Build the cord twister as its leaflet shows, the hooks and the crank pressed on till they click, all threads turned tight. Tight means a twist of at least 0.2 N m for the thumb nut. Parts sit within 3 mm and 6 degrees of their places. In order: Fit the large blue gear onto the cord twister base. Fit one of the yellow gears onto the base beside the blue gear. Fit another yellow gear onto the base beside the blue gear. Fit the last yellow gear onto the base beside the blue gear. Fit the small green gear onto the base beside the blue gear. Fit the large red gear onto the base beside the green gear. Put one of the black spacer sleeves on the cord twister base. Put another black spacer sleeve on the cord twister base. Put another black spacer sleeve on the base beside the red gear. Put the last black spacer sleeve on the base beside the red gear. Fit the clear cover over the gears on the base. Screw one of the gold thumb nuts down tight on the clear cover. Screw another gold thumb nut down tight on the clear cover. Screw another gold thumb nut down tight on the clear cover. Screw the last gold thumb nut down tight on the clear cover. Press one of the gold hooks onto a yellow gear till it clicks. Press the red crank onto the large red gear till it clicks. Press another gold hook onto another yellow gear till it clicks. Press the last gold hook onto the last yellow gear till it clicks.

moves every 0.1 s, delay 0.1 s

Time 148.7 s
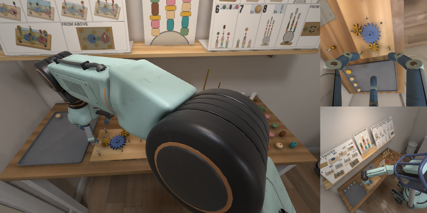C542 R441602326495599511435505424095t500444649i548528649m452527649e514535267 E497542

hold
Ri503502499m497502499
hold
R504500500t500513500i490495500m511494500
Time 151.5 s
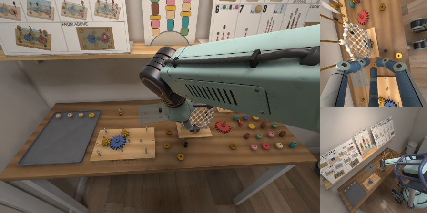C542 R525591328532589532441545433015t500482645i512507645m488507644e554513240 E497542

R535495503502501494500t500497502i506503503m494503503
R534496503502501494500
R534496504503500495500
R535496505503500495500
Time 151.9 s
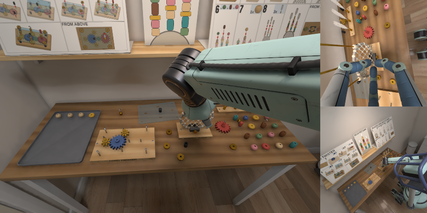C542 R540589329539585535444552435014t500484645i513507645m488507645e556512235 E497542

R535496506503500495500
R533497508503501495500
R534497509503501494500
R534497511503500494500
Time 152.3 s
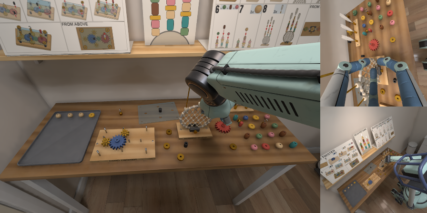C542 R555588332544581538448558438021t500482646i516509647m484509646e557512231 E497542

R533497512503500495500
R533498513503501495500
R531498515503501495500
R531498517503501494500
